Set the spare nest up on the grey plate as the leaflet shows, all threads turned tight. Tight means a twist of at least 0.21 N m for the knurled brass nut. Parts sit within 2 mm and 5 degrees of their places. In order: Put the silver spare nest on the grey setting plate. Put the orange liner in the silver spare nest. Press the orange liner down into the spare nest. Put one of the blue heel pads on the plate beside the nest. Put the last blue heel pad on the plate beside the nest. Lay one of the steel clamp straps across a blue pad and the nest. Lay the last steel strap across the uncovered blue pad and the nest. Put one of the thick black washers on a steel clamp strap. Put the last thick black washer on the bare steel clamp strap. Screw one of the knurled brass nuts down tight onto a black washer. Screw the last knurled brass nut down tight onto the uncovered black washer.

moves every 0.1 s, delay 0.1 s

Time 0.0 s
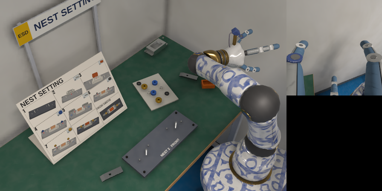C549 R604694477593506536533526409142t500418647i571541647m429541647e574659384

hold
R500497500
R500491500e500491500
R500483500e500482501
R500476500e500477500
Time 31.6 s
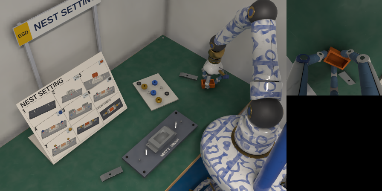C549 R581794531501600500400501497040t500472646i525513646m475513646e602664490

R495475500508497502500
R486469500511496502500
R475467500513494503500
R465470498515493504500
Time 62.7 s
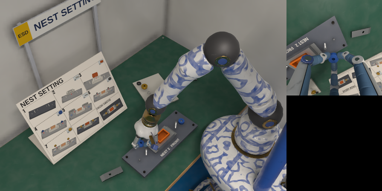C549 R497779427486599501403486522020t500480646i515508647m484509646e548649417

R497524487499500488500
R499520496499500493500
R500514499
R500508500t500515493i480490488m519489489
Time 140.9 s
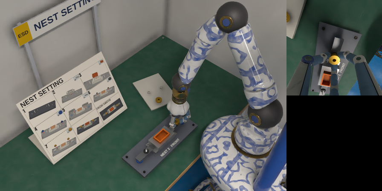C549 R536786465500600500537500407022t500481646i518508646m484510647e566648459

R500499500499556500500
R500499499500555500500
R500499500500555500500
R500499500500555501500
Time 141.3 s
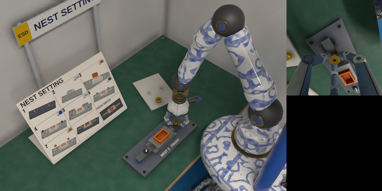C549 R536786465500600500451500413022t500481646i517508646m484510647e562647453

R500499500499555501500i479493489m519487488
R500499500499555501500
R500499500499555500500
R499499500499555500500
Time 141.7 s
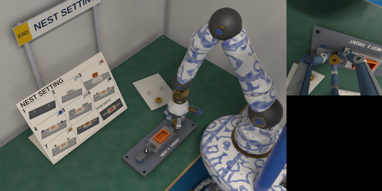C549 R536786465500600500406500465022t500481646i517509646m483510647e559647449

R499499500500554500500
R500498500500554501500
R500499500500555501500
R500499501499555501500
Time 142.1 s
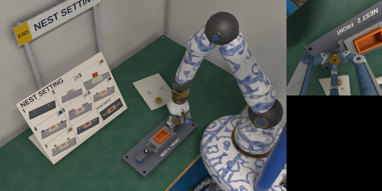C549 R536787465500600500414500551022t500481646i517509646m483510647e556647445

R500498500499555500500i479494489m519487488
R500498501499554500500
R500499500500555500500
R500499500500555501500e490503482
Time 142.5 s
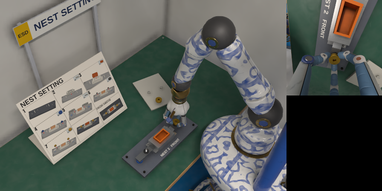C549 R536786465501600499466501594022t500481646i517509646m483510647e553648439

R501498500500555501500
R501498500500555500500
R501499500499555500500
R501499500499555500500
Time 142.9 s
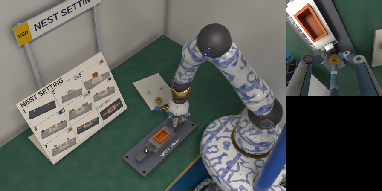C549 R536786465500600500552500585022t500481646i517509646m483510647e548650432

R501499500500554500500
R501499500500554500500
R501498500500555500500t500510496i486496494m513491493
R501499499499555500500t500502499i497499499m503498499
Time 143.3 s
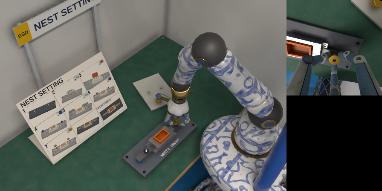C549 R536786465500600500597500523023t500481646i517509646m483510647e545653426

R501499499499548500500t500499500i501500500m499500500
R501499499500528500500t500499500i501501500m499501500
R501499499500510500500t500498500i501502500m498501500
Rt500498499i501502499m498501499
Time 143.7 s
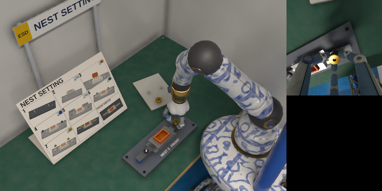C549 R536786465500600500598500478027t500479647i520510647m482511647e543654422

Rt500495499i503503499m495502499
Ri503503500m496502500
Rt500497500
R500500501500490500500t500499501
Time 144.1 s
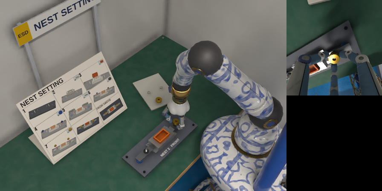C549 R536786465500600500598500478036t500474646i522513646m477513647e543654422

R500500501501469500500
R500500501501453500500e507494510
R500500500501446500500
R500499499500445500500
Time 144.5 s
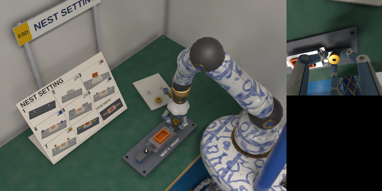C549 R536786465500600500597500525037t500474647i523513647m477513647e545652426

R500499500500445499500
R500499500501445500500
R500500500501445500500
R501500501501446500500
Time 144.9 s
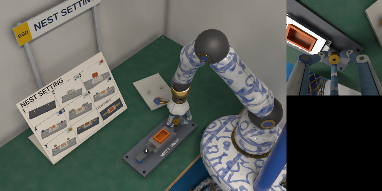C549 R536786465500600500541500591037t500474647i523513647m477513647e550649433

R500500501500445500500
R500500500500445500500
R500500500501445499500
R500500500501446499500
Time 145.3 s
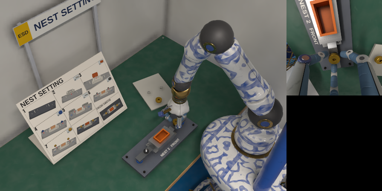C549 R536786465500600500473500596037t500474647i523513647m477513647e553648439

R500499500500446500500
R500499500500445500500
R500500500500445500500
R500500500501445499500
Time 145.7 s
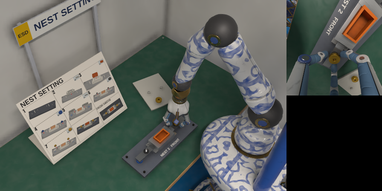C549 R536786465500600500408500539037t500474647i523513647m477513647e557647445

R500500500501446499500
R500500500501446499500
R500500500500446500500
R500500500500445500500
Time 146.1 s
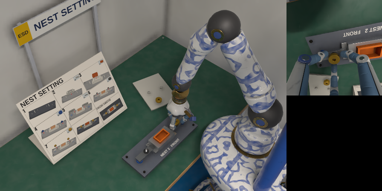C549 R536786465500600500404501471037t500474647i523513647m477513647e560647450

R501500500500445499500
R501500500501446499500e504500508
R500500500501446500500
R500500500501446500500t500505500i496497500m505498500
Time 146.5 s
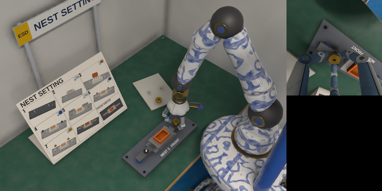C549 R536786464500600500462500407037t500474647i523513647m477513647e562647454

R500500500500446499500
R500500500500445499500t500505500i496497500m505497500
R500500501501445500500t500505500i496498500m505497500
R501500500501456500500t500505500i496498500m502499500
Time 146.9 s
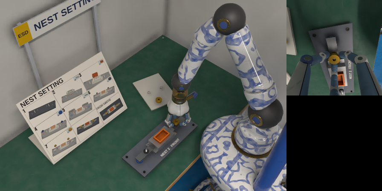C549 R536787465500600500540500408027t500479647i519511647m481511647e566648460

R500500500500476500500t500503500i499500500m501500500
R500500500t500506497i493495497m509495496
Rt500512494i486491492m517491491
R500500499500510500500t500514493i482489490m520489489
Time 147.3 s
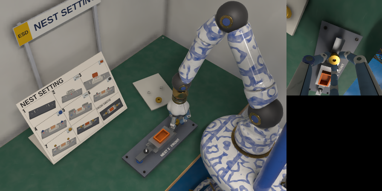C549 R536787465500600500558500419024t500481647i518511647m482510647e567648462

R500500500500531500500t500514493
R500499500500548500500
R500499500499555501500t500514493i481492490m519488489
R500499500499555501500t500515493i480491489m520487488
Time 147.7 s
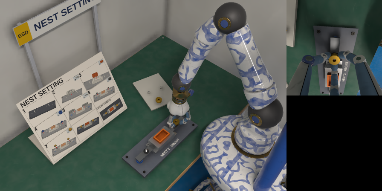C549 R536787465500600500514500401023t500481646i518509646m483511647e564648458

R500499500500555500500
R500499499500555500500m520486488e490498483
R500499500499555501500
R500498500499554501500
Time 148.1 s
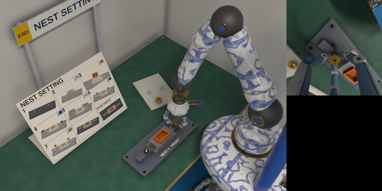C549 R536787465500600500439500421022t500481646i517509646m483510647e561647452

R500499500499555500500
R499499500500555500500i479492489
R500498500500554500500
R500498500500555501500
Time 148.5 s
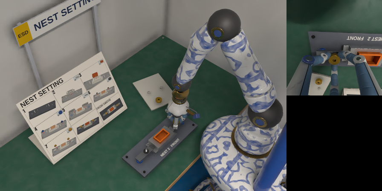C549 R536787465501600500401501488022t500481646i517509646m483510647e558647448

R500499501499555501500
R500498501499555501500
R500498501499555500500
R500499501500555500500e490501483
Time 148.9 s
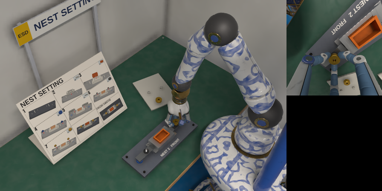C549 R536787465500600500422500562022t500481646i517509646m483510647e555647443

R500498501500554500500
R501498500500555501500
R501499500499555501500
R501498500499554500500
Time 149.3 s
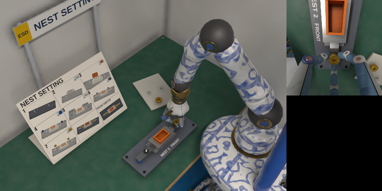C549 R536787465500600500490500599022t500481646i517509646m483510647e551648437

R501498500499554500500
R501499500500555500500
R501499500500555500500e489506480
R501498500500555500500
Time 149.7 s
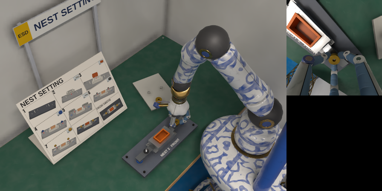C549 R536787465500600500571500571022t500481646i517509646m483510647e547651431

R501498499500555500500
R501499499499555500500t500509496i488496495m511492494
R501499499499554500500t500501500i499500500m501499500
R501498499500545500500t500499500i501500500m499500500
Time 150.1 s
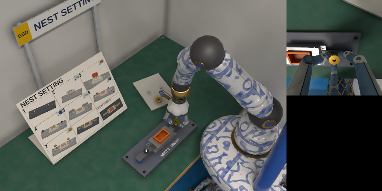C549 R536787465500600500600500499024t500481647i518510647m482510647e543654424

R501499499500524500500t500498500i501501500m499500500
Rt500498499i501501499m498501499
Rt500498499i501502499m497501499
Rt500495499i504503499m495503499
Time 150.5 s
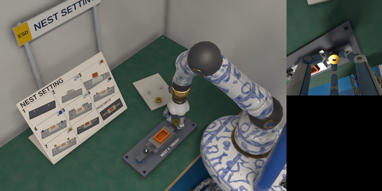C549 R536786465500600500597500478028t500478647i520510647m481511647e542655422

R500499500500500500500t500496500m496502500
Ri502502500
R500500500500484500500
R500500500501462500500e504496508
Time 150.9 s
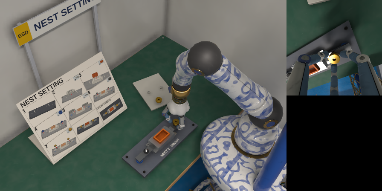C549 R536786465500600500599500486036t500474646i523513646m477513646e543654423

R500499501501449500500
R500500500501446500500
R500500500500445500500
R501500500500445500500
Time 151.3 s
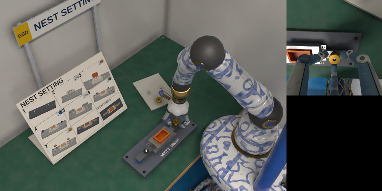C549 R536787465500600500582500557037t500474646i523513646m477513646e546651428

R500499501501445500500
R500499500501445500500
R500499500501445500500
R500500500500445499500
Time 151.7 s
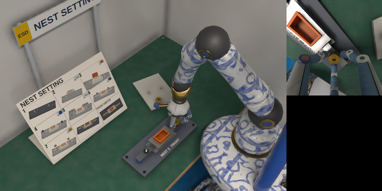C549 R536786465500600500516500599037t500474646i523513646m477513646e551649435

R500500501500445499500
R500500500500445500500
R500500500501445500500
R500500500501445500500
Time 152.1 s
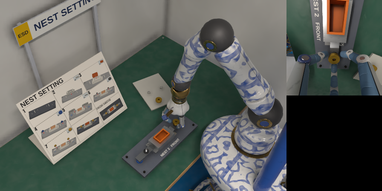C549 R536787465500600500441500581037t500474646i523513646m477513646e554647441

R500500500500445500500
R501500500500446499500
R500500500501446499500
R500500500501445500500
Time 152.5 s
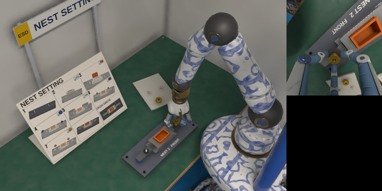C549 R536787465501600500403500524037t500474646i523513646m477513646e557647447

R500499500500446500500
R500499500500446499500
R500500500501446499500
R500501500501445500500
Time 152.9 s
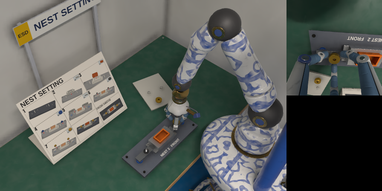C549 R536787465500600500415500448037t500474646i523513646m477513646e560647451

R501500500500445500500e506501509
R500500500500446499500m501500500
R500500500501446499500t500504500i497498500m504498500
R500500500501446500500
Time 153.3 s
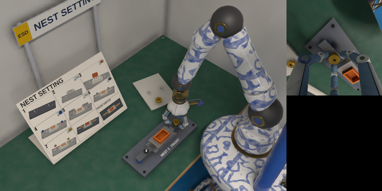C549 R536787464501600500478500403036t500474646i523513646m477513646e563647455

R501500500500445500500t500504500i497498500m504498500
R500500500500445499500t500504500i497498500m504498500
R500500500501461499500t500504500i497498500m504498500
R500500500500483500500t500504500i497498500m500500499
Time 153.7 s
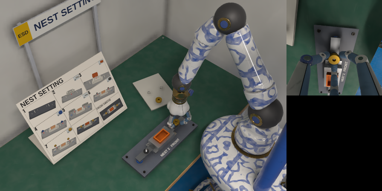C549 R536787465501600500555500417027t500479647i519511646m481511647e566648461

Rt500501500i499499500m503499499
Rt500507497i491495496m510494495
R500500500500516500500t500511494i486492492m516491492
R500500500500537500500i486492493
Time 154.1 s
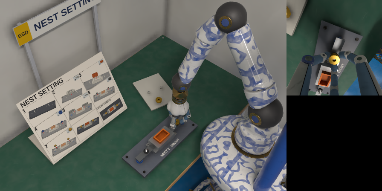C549 R536787464500600500552499414024t500481646i518510646m483511646e566648461

R500499500500551501500m513491493
R500499500500555501500t500511495i486493493m514490492
R500499500500555501500t500513494i483492491m516488491
R500499500499555500500t500515493i481491490m518487490
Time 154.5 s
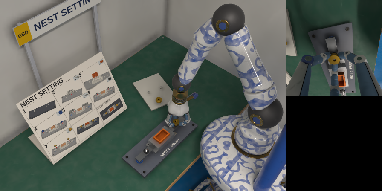C549 R536787465500600500479500402023t500481646i518510646m484511646e562647455

R500499500499555500500i481490490
R500499500499555500500
R500499500500555501500m517487489
R500498500500554501500
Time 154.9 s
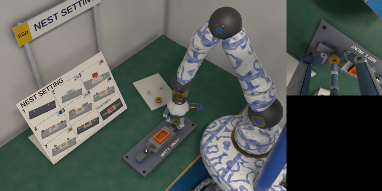C549 R536787465500600500421500439023t500481646i517510646m484510646e560647451

R500498500499555500500
R500499500499555500500
R500499500500555500500
R501498500500554501500e492500485
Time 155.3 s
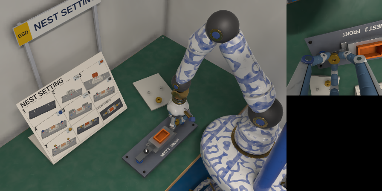C549 R536787465501600500401501514023t500481646i517510646m484510646e557647446

R501498500499555501500
R500499500499555501500
R500498500499555500500
R500498500500555500500
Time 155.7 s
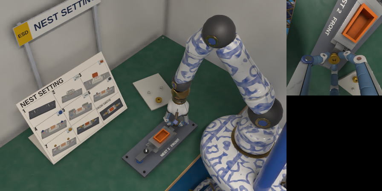C549 R536787465500600500440500580023t500481646i517510646m484510646e553648441

R500499500500555500500
R501498500500555501500
R500498500499554501500
R500499500499554500500
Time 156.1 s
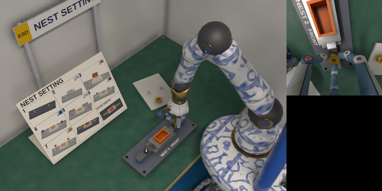C549 R536787465500600500525500597023t500481646i517510646m484510646e550649435

R500498500499555500500m517486489
R500498499500555500500
R500499499500555500500e490507479
R500498499500555500500t500514494i484491491m515488491
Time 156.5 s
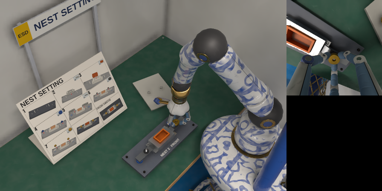C549 R536787465500600500581500559023t500481646i517510646m483510646e545652428

R500498499500555500500t500506497i492496496m507494496
R500499500499555500500t500499500i500499500m499500500
R500499500499539500500t500499500i501500500
R500499499500518500500t500498500i501501500m499500500
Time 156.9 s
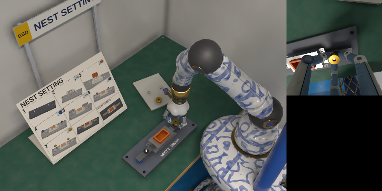C549 R536787465500600499599500485025t500479646i519510646m483511647e542655422

Rt500498500i501501500m498500500
Rt500496500i502502500m497501500
Ri503502500
Rm497501500
